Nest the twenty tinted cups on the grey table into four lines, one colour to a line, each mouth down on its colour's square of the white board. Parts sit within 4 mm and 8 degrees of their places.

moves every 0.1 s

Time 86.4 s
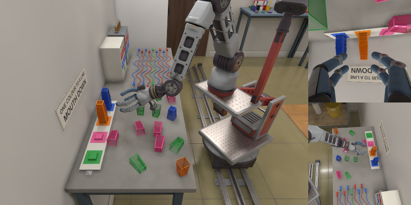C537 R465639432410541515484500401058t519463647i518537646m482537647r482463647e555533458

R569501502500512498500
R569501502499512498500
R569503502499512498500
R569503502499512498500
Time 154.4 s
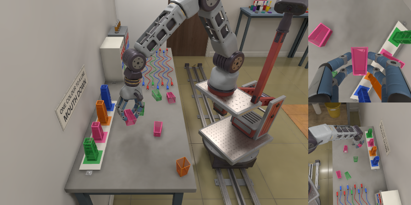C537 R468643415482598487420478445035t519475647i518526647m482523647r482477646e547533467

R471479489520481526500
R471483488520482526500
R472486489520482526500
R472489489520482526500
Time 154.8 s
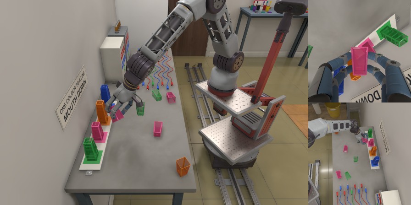C537 R455636411449586505448473419035t519475647i518526647m482523647r482477646e551534460

R472492490519482525500
R473495490519482524500
R474497491519483524500
R475500492519483524500
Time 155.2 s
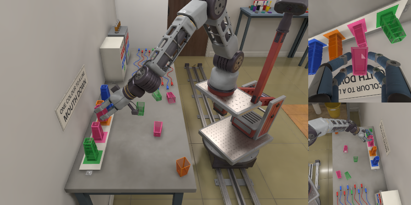C537 R443632407421561508478485403035t519475647i518526647m482523647r482477646e550538454

R479503494517485522500
R484506496514487519500
R490509497509491513500
R494510498506494508500
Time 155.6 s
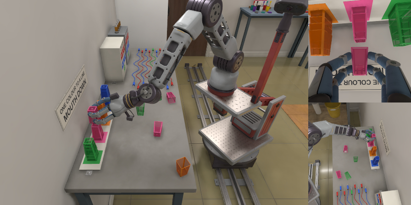C537 R436634404409540503497500400035t519475647i518526647m482523647r482477646e546544450

R498507499503497504500
hold
hold
hold
R501505499
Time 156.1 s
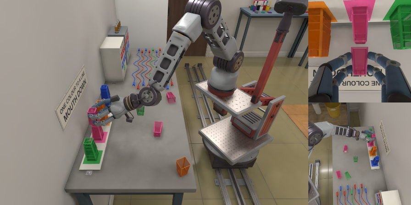C537 R436635404408538502498501400035t519475647i518526647m482523647r482477646e544545449

R502511499501500499500
R502520499
R501525499
R500527499
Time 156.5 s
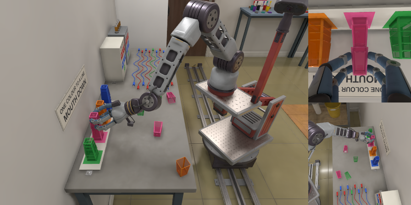C537 R437641404408539502498502400035t519475647i518526647m482523647r482477646e542549446

R500522500
R499516501
R500510501
R500504500
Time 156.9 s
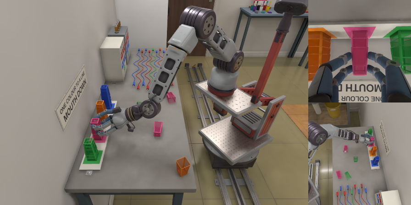C537 R436650404408539502498502400035t519475647i518526647m482523647r482477646e540553444

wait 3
R500501500t500503499i500496499m500496499r500503499
Rt500499500i500499500m500499500r500501500
R500501500i500501500m500501500r500499500
Ri500501500
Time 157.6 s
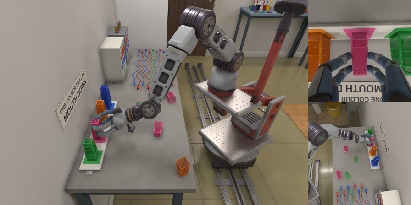C537 R437651404408539502498502400037t519474647i518526647m482524647r482476647e540554444

Rt500499500i500501500m500501500r500499500
Ri500501500m500501500r500499500
Rt500495500i500505500m500505500r500495500
Rt500492500i500508500m500509500r500491500
Rt500490500i500510500m500512500r500488500
Ri500507500
